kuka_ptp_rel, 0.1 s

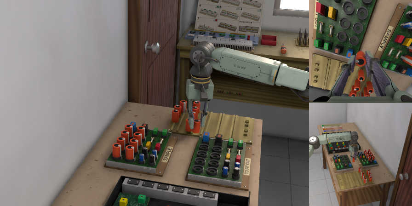R joints -17 110 92 67 71 95 -120, 813 -191 102, 1 0 -100, 93 -36 1, 26. Torso joints 568. Base. Camera 1544 939 809, -40 -81 -43, -90 44 3

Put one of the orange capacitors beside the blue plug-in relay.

PTP_REL {A1 -2.40, A2 -0.23, A3 -0.56, A4 2.12, A5 0.06, A6 -0.38, A7 2.81}
GRIP(0.0)
